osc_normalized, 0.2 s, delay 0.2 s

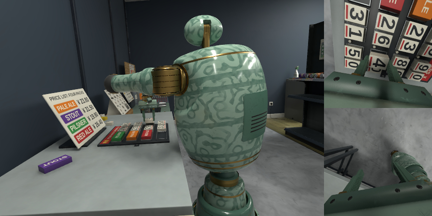R 398 -389 999, 0 0 -100, -99 -11 0, 85. L 508 51 918, 0 0 -100, 62 79 0, 49. Base. Camera -443 661 1188, 78 -59 -18, -61 -79 -7

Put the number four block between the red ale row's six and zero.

[0.000, 0.000, 0.000, 0.000, 0.000, 0.000, -0.54, 0.002, 0.001, 0.000, 0.000, 0.000, 0.000, 0.37, 0.000, 0.000, 0.000]
